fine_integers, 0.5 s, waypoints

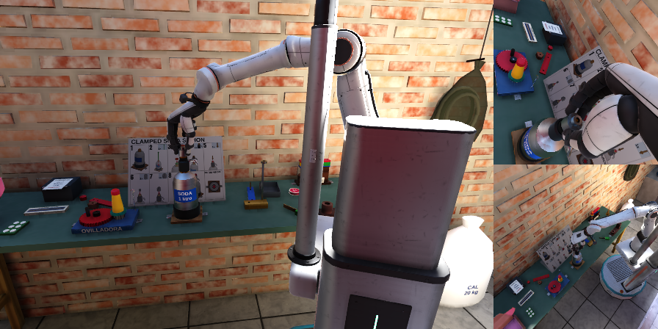R 204 636 282, -1 0 -100, 36 93 0, 24, tips 21 43 176, 34 88 178, 9 89 178, -14 60 79, -31 59 72. Base. Camera -720 150 586, 91 24 -33, 25 -97 1
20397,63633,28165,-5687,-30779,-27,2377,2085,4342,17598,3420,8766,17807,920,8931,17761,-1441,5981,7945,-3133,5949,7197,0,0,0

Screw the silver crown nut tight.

20456,63651,28282,-14827,-27707,89,920,2423,6881,16797,3206,7521,17387,811,7687,17231,-1474,6016,7927,-3074,5945,7176,-1,-8,0
